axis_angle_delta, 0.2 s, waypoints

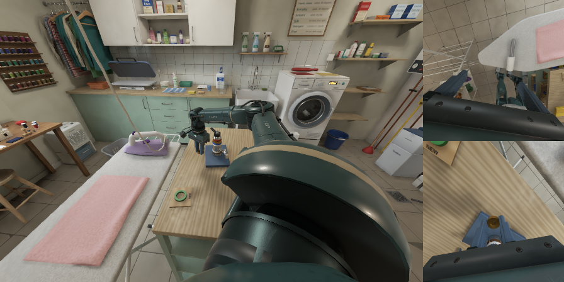R 452 -562 102, 0 0 -100, 99 -16 0, 24. L 436 321 427, 0 0 -100, 0 -100 0, 110. Base. Head -58 33. Camera 76 -76 567, 44 -71 -55, -85 -53 0

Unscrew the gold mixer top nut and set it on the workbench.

right position: 0.6 1.5 -4.6; rotation: -0.01 -0.01 -1.00 14.1; gripper: 1.4
left position: 0.0 0.0 0.0
base: 0.0 0.0 0.0
